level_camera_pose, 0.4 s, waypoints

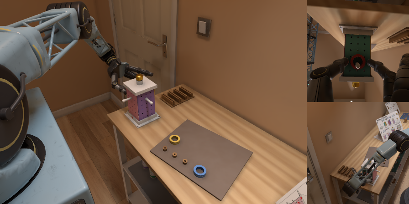R -125 525 884, 55 41 -72, 80 -1 60, 54, tips 0 -40 176, 30 123 159, 0 38 178, -30 125 157. Base. Camera 1474, -2 57 82, 100 3 0
R469631471555541428580499560054t500500500i500500500m500500500r500500500 B500500500

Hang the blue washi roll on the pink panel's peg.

R468631472555543428580499560057t500497500i500503497m500503500
